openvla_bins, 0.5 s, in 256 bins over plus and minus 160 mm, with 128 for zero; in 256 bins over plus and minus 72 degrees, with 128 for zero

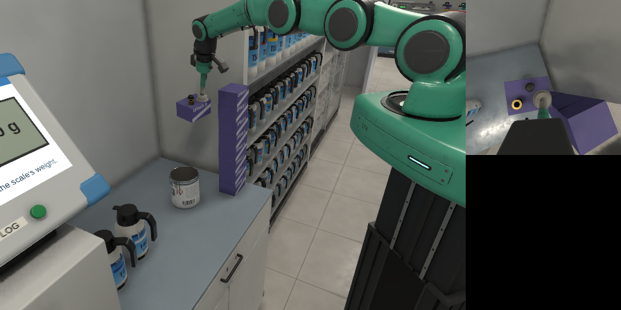R -110 -199 1181, -11 64 76, 65 -53 55, 0. Camera 816, 1 -87 -49

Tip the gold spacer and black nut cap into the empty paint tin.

128 153 143 128 128 128 0
